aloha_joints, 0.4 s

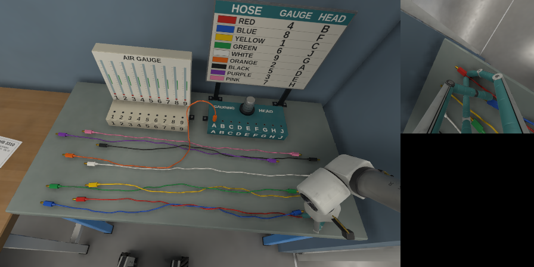R joints -30 128 -13 104 -99 51 126, 386 -626 11, 0 -51 -86, 0 86 -51, 33, tips 0 53 154, 7 1 199, -7 1 199. Torso joints 334. Base. Camera 236 -191 692, 54 -1 -84, 7 -100 6
[-0.520, 2.225, -0.226, 1.808, -1.734, 0.882, 2.192, 0.19, 0.000, 0.053, 0.154, 0.007, 0.001, 0.199, -0.007, 0.001, 0.199, 0.334, 0.000, 0.000, 0.000]

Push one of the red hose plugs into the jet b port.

[-0.456, 2.232, -0.231, 1.804, -1.653, 0.911, 2.125, 0.18, 0.000, 0.054, 0.154, -0.006, 0.001, 0.194, 0.006, 0.000, 0.195, 0.334, 0.000, 0.000, 0.000]
